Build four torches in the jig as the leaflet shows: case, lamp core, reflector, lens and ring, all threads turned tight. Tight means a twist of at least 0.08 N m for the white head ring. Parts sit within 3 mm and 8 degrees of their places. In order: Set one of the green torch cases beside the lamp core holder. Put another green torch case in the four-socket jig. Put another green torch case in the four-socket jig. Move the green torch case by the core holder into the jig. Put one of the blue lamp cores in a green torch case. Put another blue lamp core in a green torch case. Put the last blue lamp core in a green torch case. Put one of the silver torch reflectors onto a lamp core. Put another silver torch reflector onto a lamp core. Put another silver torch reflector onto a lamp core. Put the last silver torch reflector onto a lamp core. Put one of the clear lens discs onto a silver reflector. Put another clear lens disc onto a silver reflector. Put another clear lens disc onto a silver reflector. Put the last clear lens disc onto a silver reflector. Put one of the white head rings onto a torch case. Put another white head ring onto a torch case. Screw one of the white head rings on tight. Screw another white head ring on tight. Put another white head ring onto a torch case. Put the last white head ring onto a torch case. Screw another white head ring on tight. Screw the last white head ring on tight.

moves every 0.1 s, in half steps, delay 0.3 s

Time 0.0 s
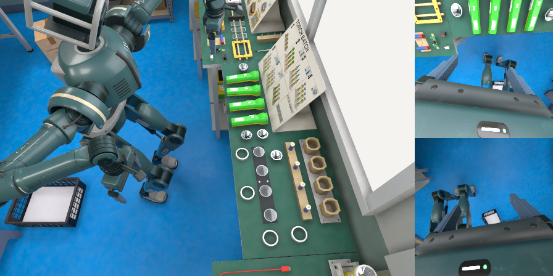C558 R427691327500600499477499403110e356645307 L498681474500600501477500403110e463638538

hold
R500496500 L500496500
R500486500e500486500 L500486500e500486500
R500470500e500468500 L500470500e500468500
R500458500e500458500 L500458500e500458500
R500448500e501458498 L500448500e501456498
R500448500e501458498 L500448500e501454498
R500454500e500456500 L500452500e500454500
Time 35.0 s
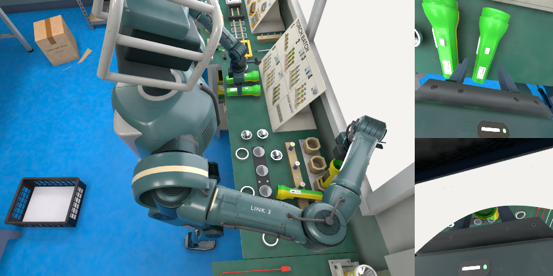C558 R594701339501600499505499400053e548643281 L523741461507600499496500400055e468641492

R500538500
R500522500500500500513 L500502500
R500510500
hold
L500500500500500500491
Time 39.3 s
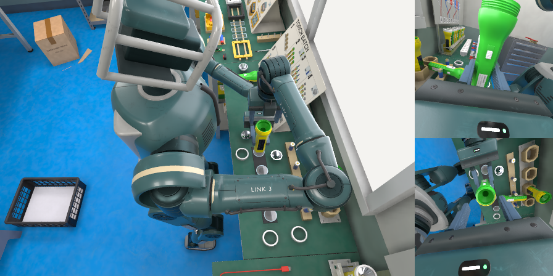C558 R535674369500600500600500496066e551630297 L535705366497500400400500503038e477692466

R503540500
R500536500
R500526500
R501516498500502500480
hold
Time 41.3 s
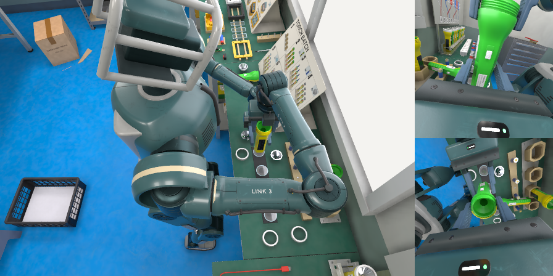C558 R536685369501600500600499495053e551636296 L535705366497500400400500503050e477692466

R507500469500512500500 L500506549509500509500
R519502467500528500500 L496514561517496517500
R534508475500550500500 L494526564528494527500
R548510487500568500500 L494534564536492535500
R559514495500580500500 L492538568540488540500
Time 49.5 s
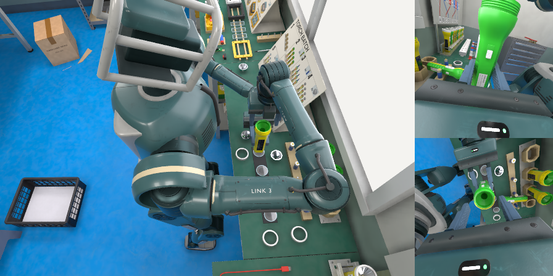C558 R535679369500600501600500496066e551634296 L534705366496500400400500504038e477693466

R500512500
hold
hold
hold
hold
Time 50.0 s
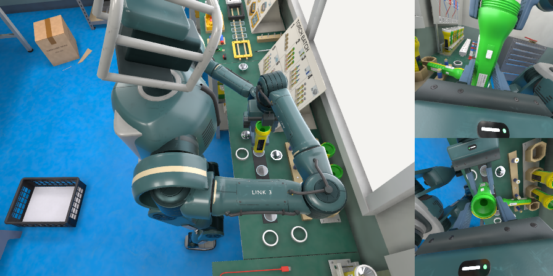C558 R535685369500600500600500496053e551637296 L534705366496500400400500504038e477693466

R500500500500500500490
hold
L500500500500500500512
hold
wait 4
R500500497 L500500503500500500512
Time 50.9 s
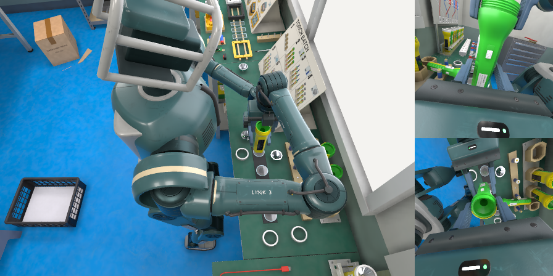C558 R535685369500600500600500496053e551637296 L534705366496500400400500504050e477693466

R500500490 L500500514
R502500480500502500500 L499502529502500501500
R508502474500514500500 L502504538509498509500
R517504475500528500500 L501508540517498517500
R534508490500550500500 L500514527529496528500
R549510510500572500500 L500520514537494538500
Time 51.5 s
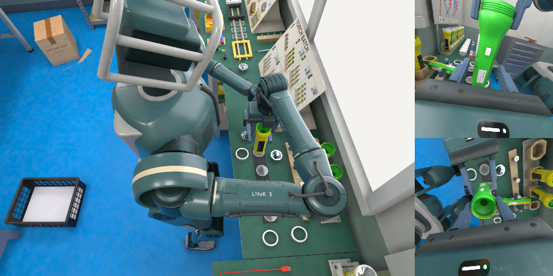C558 R536685366500600501600500494053e551637292 L534705370496501400400499504062e476690469

R560512522500584500500 L501520513542490541500
R568514528500586500500 L502522518543486543500
R575516533500586500500 L501522523545484541500
R582518536500584500500 L500520527543480540500
R593520541500578500500 L500520534544476538500
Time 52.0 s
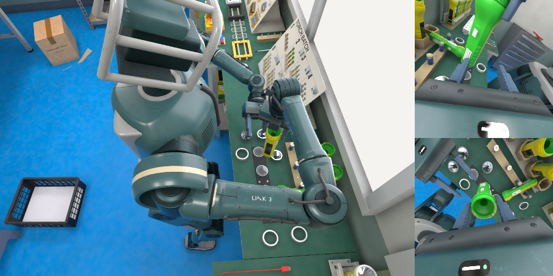C558 R550688367500600500574500433053e551639293 L535710377498535406407466489062e481677478

R601522544501570498500 L500518539545474537500
R602522542501556498500 L501516544544472535500
R598520537501538498500 L502514550543468533500
R587514526500520497500 L501512554543464530500
R572510516500508497500 L501508557543462525500
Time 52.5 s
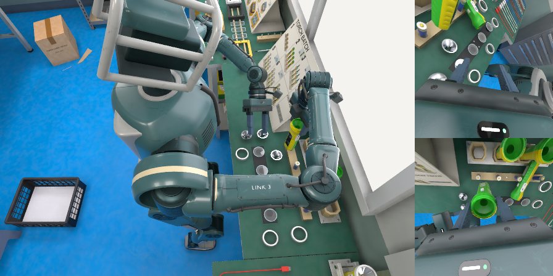C558 R572693377499600500519501402053e551641307 L535715385498566425426449457062e487666483

R552506510 L502504560543462523500
R533504506 L501500562542460520500
R516502501 L500496566542458517500e513480502
L501494569542456513500
L502490570542456510500
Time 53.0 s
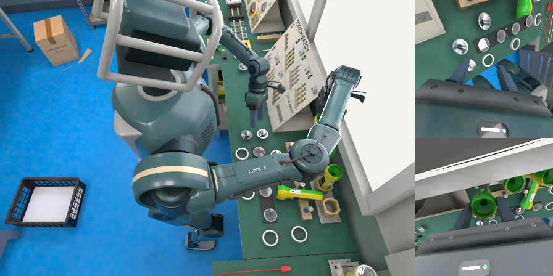C558 R591697382499600500505500400053e548641321 L535717402500592460463463415062e490662484

L500486566539458508500
L500488552531468505500
L500492534522478503500
L500496517
L501498506504498501500
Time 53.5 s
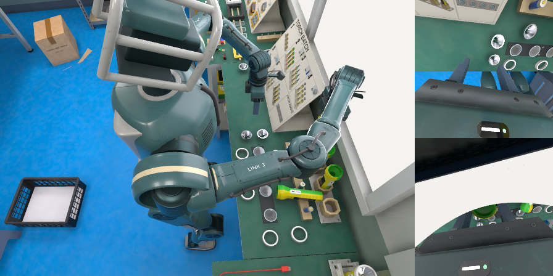C558 R592697381500600500505500400053e548641321 L536714420501600495501495400062e492658484

hold
L498500499500500500500
hold
hold
hold
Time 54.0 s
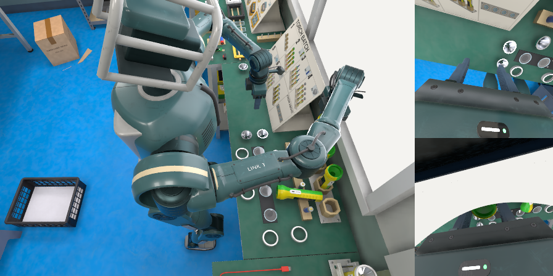C558 R592697381500600500505500400053e548641321 L536714422500600500505500400062e493658484

R500506503501500498500
R500516503
R500522500500500497500
R500524500
R500528500
R500532500
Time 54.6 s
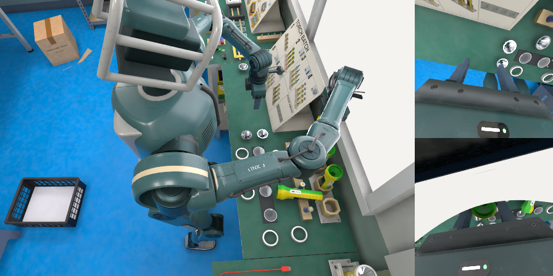C558 R592699382501600501505501400053e548642321 L535714422500600500505500400062e493658484

R500540500
R499546502
R499536502
R500522500500500500513
hold
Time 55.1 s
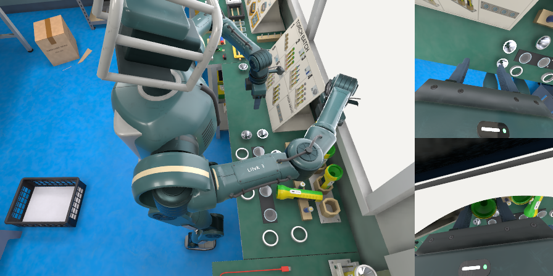C558 R592709382502600500505500400053e547647322 L535714422500600500505500400062e493658484

R500502500
hold
hold
hold
R500490500
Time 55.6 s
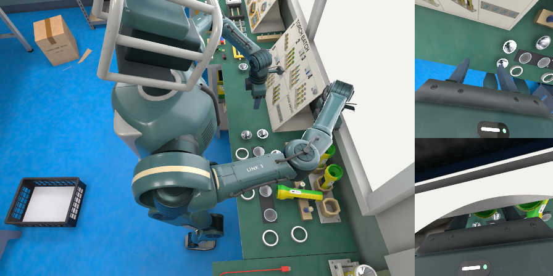C558 R592712382502600500505500400066e547648322 L535714422500600500505500400062e493658484

R500478500 L502502497500500500472
R496464495 L513506485
R490458486 L526510470
R474464464500500503500 L548518446
R454476443 L566526427
R439492423 L574528415
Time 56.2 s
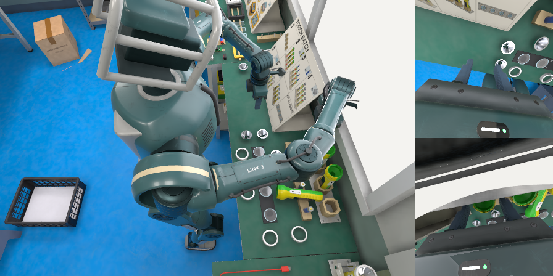C558 R591705381502600500505500400066e548645319 L538715418500600500505500400039e497661481

R433504414 L575528414
R442522413 L576530412
R459544415 L575528414e568518411
R480568417 L571526420e560508415
R495580421499502504500 L564524430498500499500
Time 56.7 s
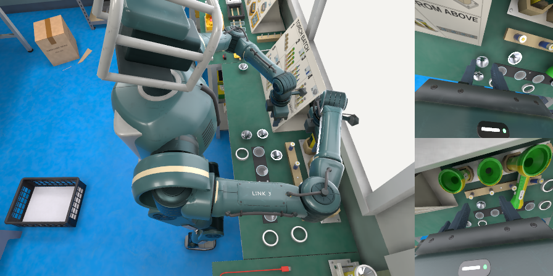C558 R576704361502600501506501400066e550645291 L557722397500600500505500400034e518673460

R501580430 L544518451
R502570441 L525510471
R501548460 L512504489
R500528476
R501512488
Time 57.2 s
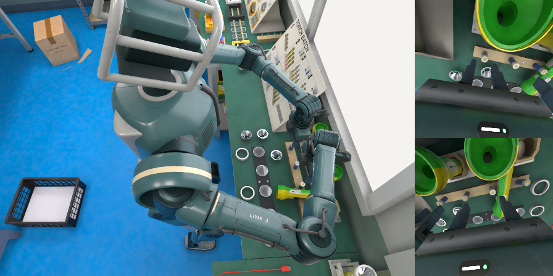C558 R574723342500600500505500400066e545654274 L571728381500600500505500400034e529674442

hold
hold
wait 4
R493492485 L501492484501502498511
R484482464 L506482463501504496500
R473466437 L510472434500506493500
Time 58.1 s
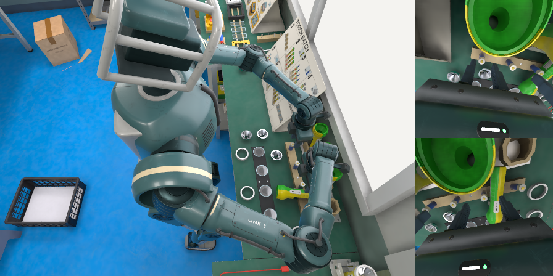C558 R574727338500600500505500400066e543655272 L572728380500600500505500400034e529674442

R464456419 L514470414499506492500
R458450407 L514474403500508490500
R457448401 L516482397499510487500
R457446401 L516494394499510487500
R456448403 L516508394499508487500e513486409
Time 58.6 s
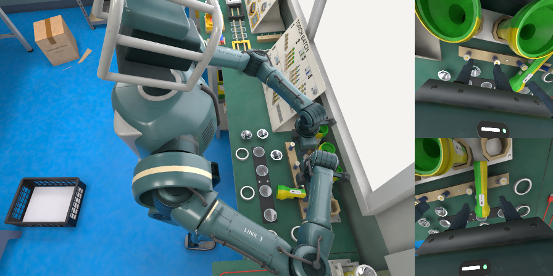C558 R567719324500600500505500400066e535649254 L574722365505600499501499400045e535672428

R456448403 L515520398501508488500
R456448403 L514528407501508488500
R461450409 L510526426500506490500
R465458422499498502500 L507520451497504493500
R476470447 L505512479
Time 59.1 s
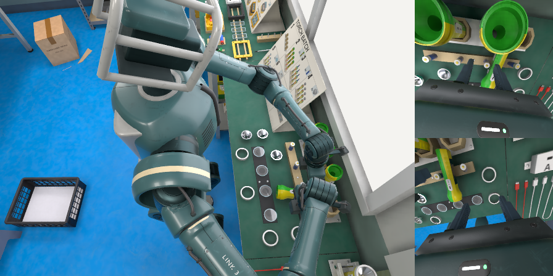C558 R555705298500600501505501400066e513641233 L578724337516599499492500400045e536670403

R485484470 L502504494
R495494487
hold
hold
hold
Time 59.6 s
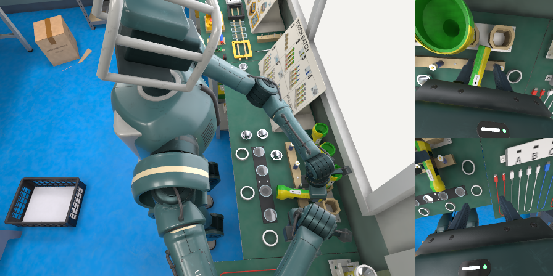C558 R548696282500600500506500400066e498637226 L580727328520598498490500401045e535670396

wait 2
L502508501
L505518503
L507528505
L509534504501498498500
L509536501
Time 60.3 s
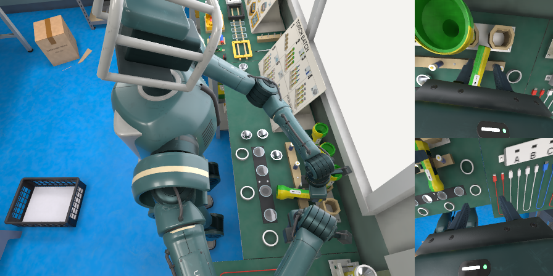C558 R548696282500600500505500400066e499637226 L580729329520598498490500401045e535670396

L507538500500500500500
L506536502
L507530500
L506520499
L503514500500500500480
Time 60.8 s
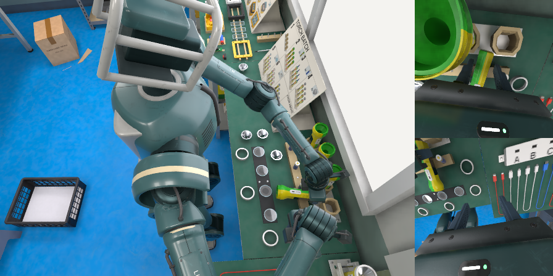C558 R548696282500600500505500400066e499637226 L582738329520598499491500400045e532673393

hold
hold
hold
hold
hold
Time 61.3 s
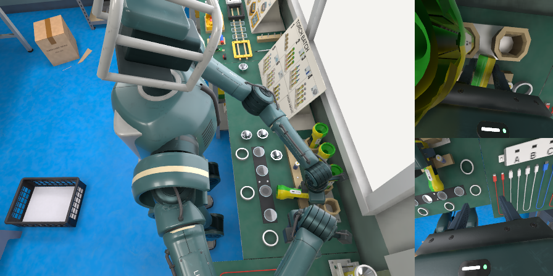C558 R548696282500600500506500400066e499637226 L583742329520598498490500400032e531674391

L500500500500500500492
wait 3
L500498500
L497490500
R499498502500502500500 L496476502
R498494513498516499500 L492460501
R497490529498532499500 L489448502e516484523
R492482550500554500500 L484444506493494503500e515488538
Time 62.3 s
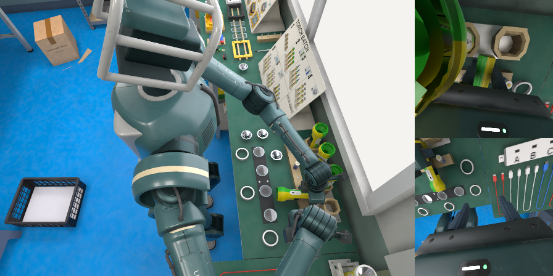C558 R548696282500600500505500400066e499637226 L582739329520598498490500400031e532673393

R488476570500574500500 L475450514482484505500e510504558
R487472578500584500500 L460460526466468510500
R486472583500588500500 L448470539451454517500
R486472583500590500500 L441476546441446525500
R487472581500590500500e572484550 L437476548437444531500
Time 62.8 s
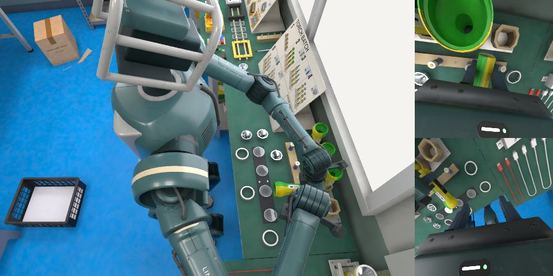C558 R546691297500600500453500412066e510637231 L576726332518598487503487401031e534674407

R487472581500590500500e569478555 L436474550436446538500e453544567
R487472581500592500500e567480564 L436474550439448545500e403556600
R485472580500592500500e564480569 L434474552438452550500e387554592
R484472582500590500500 L433472553441456554500
R486472583501590498500 L436470553443460557500
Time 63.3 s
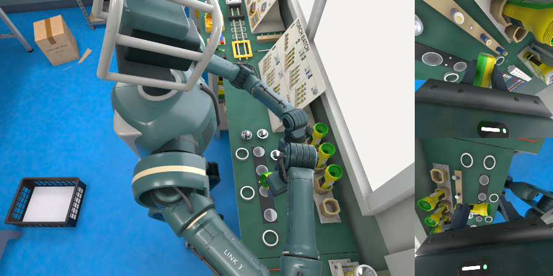C558 R542683321500600500401500484066e529634246 L557718347506578438563449441031e516691438

R487472581501590498500 L436470553444464563500
R487472581500590500500 L436470553444472566500
R487472581500590500500e533464582 L442470552448478564500
R487472581500590500500e525458583 L456476542459484552500
R485474580501590498500 L471484528472490537500
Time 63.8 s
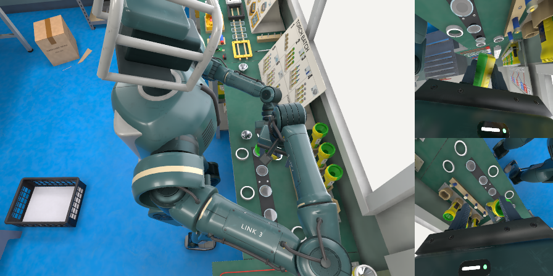C558 R539676341501600499417501556066e544627267 L542710360498543410595474485031e485698457

R485474580501588498500 L485492514485496519500
R489474575500582500500
R491480558500564500500
R492488539501544498500
R496494519503522500500
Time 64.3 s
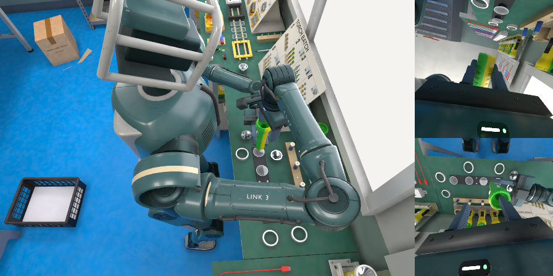C558 R535668363500600499483501599066e548617290 L535706367496521402600500496031e473697460

hold
hold
R500500500500500500500
R500500500
hold
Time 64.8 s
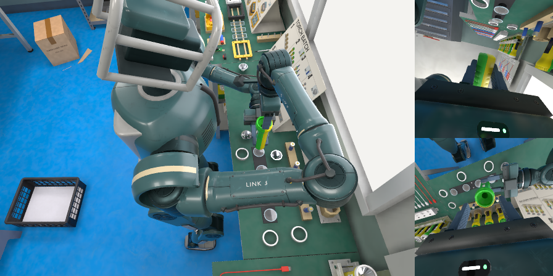C558 R534667368501600500504500600066e548614295 L535706366496521402600500496031e473697460

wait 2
R502514501
R503532502503500500500
R504546501504500498500
R504550501
R502540501
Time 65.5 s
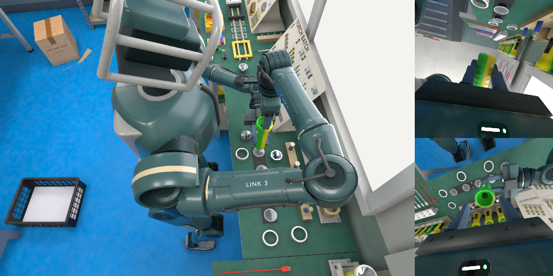C558 R535670369501600501504499600066e549616295 L535706366496521402600500496031e473697460

R499526502500500500480
R500512500
R500504500
hold
hold
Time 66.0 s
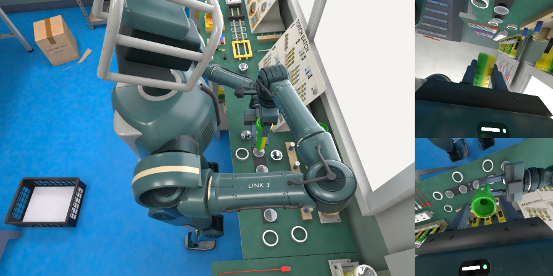C558 R535679369502600501504498600054e550621295 L535706366496521402600500496031e473697460

hold
R500500500500500500490
hold
L500500500500500500519
hold
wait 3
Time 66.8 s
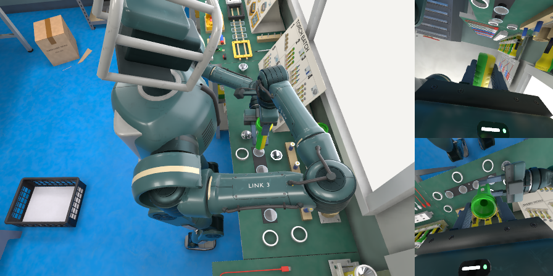C558 R535679369502600501504498600053e550621295 L535706366496521402600500496041e473697460

hold
R500500497 L500500503500500500512
R501502488 L500496514
R500504478500498500500 L500494532504502498500
R502508465502486501500 L500496552512506486500
R509510460500470500500 L502500567525510471500
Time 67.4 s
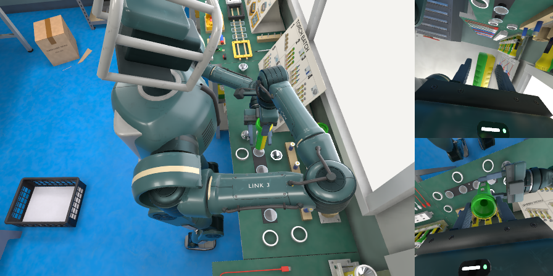C558 R536679367502600502504498600053e550621294 L535706369496521402600500496062e473697461

R518510461500448500500 L499508570540518457500
R525508468500428500500 L501516569552526446500
R527508472500416500500 L502518570557534443500
R528508473500412500500 L501518572559540444500
R530508475500412500500 L500516573560548449500
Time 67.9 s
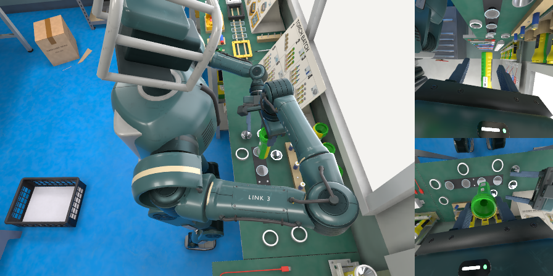C558 R539682358501600502467498594053e549624283 L535707384495549413594473479062e475686473

R530508475500412500500 L500514576560552456500
R531508473500410500500 L500514576558556462500
R534510472500410500500e492506473 L500512576559560468500
R535510471500412500500 L500510576560562476500
R536510469501410498500 L501508572558560484500
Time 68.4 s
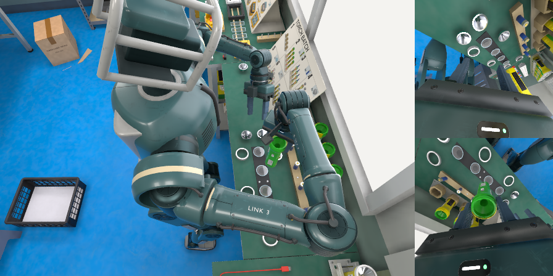C558 R547684351499600502408498540053e547629276 L535712404497589454554463425062e482674480

R539510466501410498500 L501504554543548491500
R541510465501410498500 L501502537529534496500
R544512465500410500500 L499502519516518499500
R546514462498410499500
R553514456500412497500 L500500500
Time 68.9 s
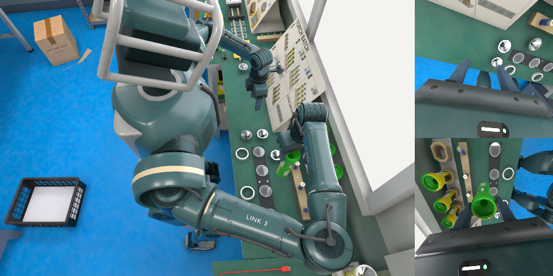C558 R558687341499600501412499452053e544632268 L536713422500600499506499400062e489670480

R556516451501412498500
R563518444500416500500
R570520442501424498500e488504479
R577522442501438498500
R582520445500452500500
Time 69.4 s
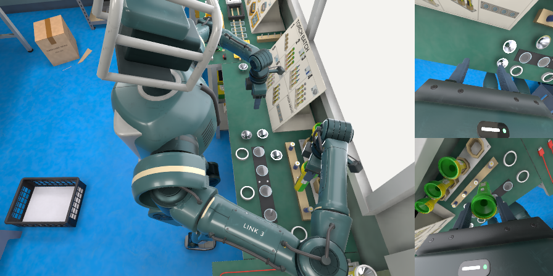C558 R571691330499600500466499406053e541635262 L536713422500600500505500400062e490670480

R577518463500468500500
R566512483500484497500
R549508496500494497500
R530504502
R515502503
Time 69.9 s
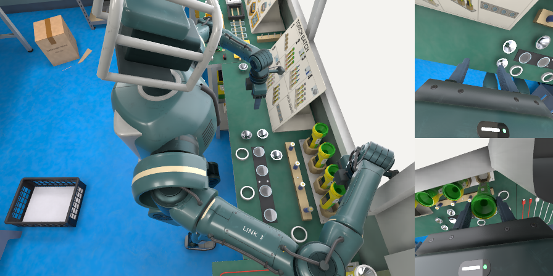C558 R591696318499600500504500400053e542637262 L536714422500600500505500400062e490670480

hold
hold
hold
hold
R500506500
R500516500502500501500
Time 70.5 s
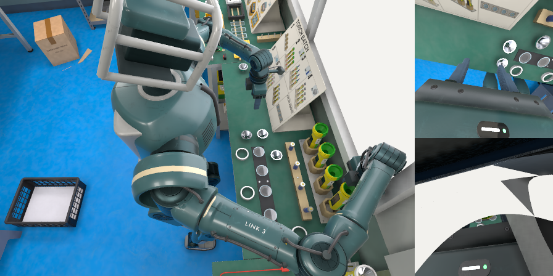C558 R595697318500600500505500400053e543637265 L536713422500600500505500400062e490670480

R500522500
R500524500
R499526502
R499532502
R500540500
R500546500
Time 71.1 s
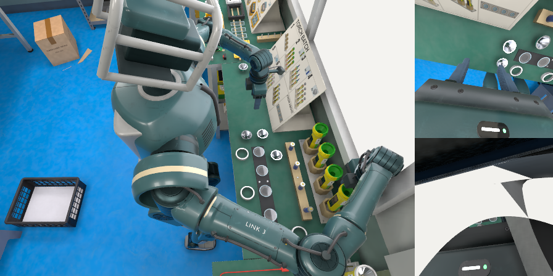C558 R595702318500600501505501400053e543640265 L536713422500600500505500400062e490670480

R500538500
R500522500500500500513
hold
R500502500
hold
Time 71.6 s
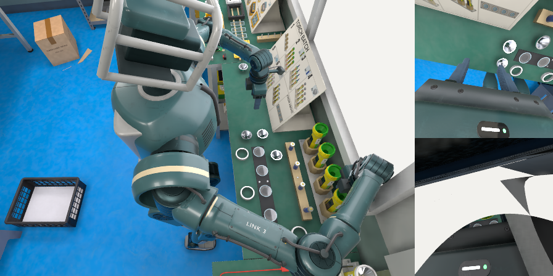C558 R595712318499600501505501400053e543644266 L536713422500600500505500400062e490670480

hold
hold
hold
hold
R500488500 L512506486501500498472
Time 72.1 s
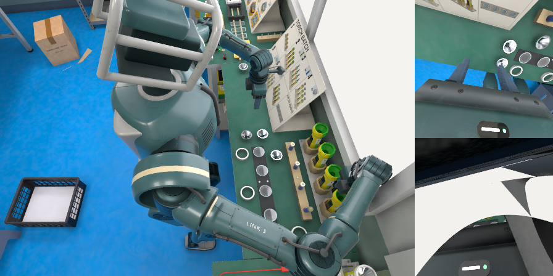C558 R595712318499600501505501400066e543645266 L536713422500600500505500400062e490670480

R499476502 L527512468
R493464503501500498500 L549520444
R484458506 L566526427e581534437
R461464517 L573528417e588526427
R435478530 L577528415500500500500
R420498541 L576530412
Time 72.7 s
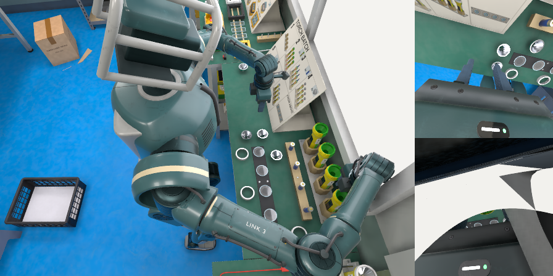C558 R594705319500600501505501400066e542641264 L545718411500600500505500400034e502677470

R420520544e500500500 L575530414
R441554546e507518517 L571528420
R467578548 L561524430
R483590545 L544516451
R494584540 L525510471
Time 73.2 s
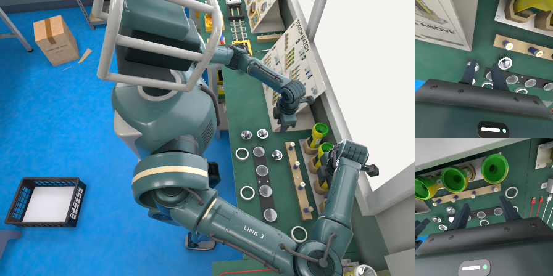C558 R576708329501600501505501400066e542642263 L565725388499600501505501400034e520682446

R498560528 L511504488
R500534514
R499514504
hold
hold
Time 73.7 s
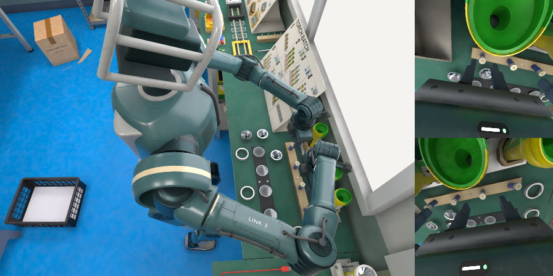C558 R574726338500600501505501400066e544651272 L572728380500600500505500400034e525682438

hold
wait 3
R500510500498500499468 L499510502
R501522498497498500500 L498520506
R500530500 L498528506
R502532501 L499528504
